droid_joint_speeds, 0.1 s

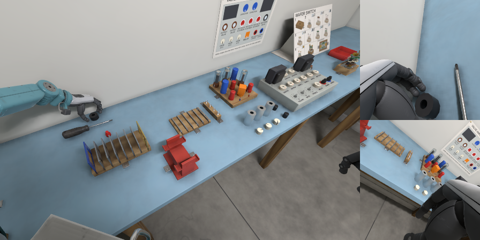R joints 79 94 -82 130 80 -46 9, 380 -337 192, 1 0 -100, 87 50 1, 18, tips 15 24 124, 15 70 125, 7 43 74. L joints 71 60 -99 45 139 -34 -58, 528 549 23, 0 0 -100, -97 25 0, 51, tips 15 -14 124, 24 -80 125, 7 -81 125. Torso joints 381. Base. Head 15 48. Camera 121 21 575, 65 17 -74, 26 -97 0

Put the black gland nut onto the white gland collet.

[0.00, 0.00, 0.00, 0.00, 0.00, 0.00, 0.00, 0.81, 0.000, 0.000, 0.000, 0.000, 0.000, 0.000, 0.000, 0.000, 0.000, -0.01, -0.02, 0.00, -0.01, 0.00, 0.01, 0.00, 0.46, 0.000, 0.000, 0.000, 0.000, 0.000, 0.000, 0.000, 0.000, 0.000, 0.000, 0.000, 0.000, 0.00, 0.00, 0.00]
